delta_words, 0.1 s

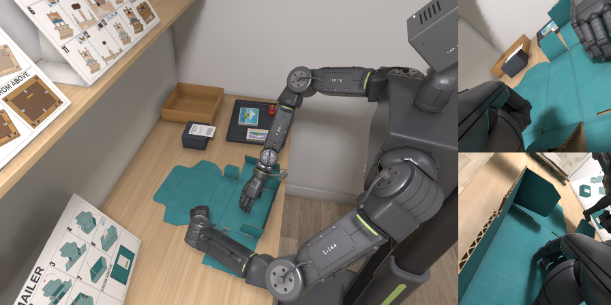R 105 949 715, -2 100 -1, -59 -2 -81, 74, tips 12 -4 105, 18 83 105, 3 82 105, -11 83 102, -23 82 89. L -76 907 604, -2 97 24, 5 24 -97, 13, tips 12 -10 91, 17 -35 53, 5 -37 63, -8 -34 56, -18 -33 50. Base. Camera 1763, 1 69 73, 100 -1 0

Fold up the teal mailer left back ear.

R right 1 down 10 away 1 tipaway 1 tipright 1 open 5t501501500i500499499m499511500r500500500l500502499 L right 10 up 13 away 29 tipaway 0 close 3t501498500i500500500m500500500r500500500l500500500 B500500500
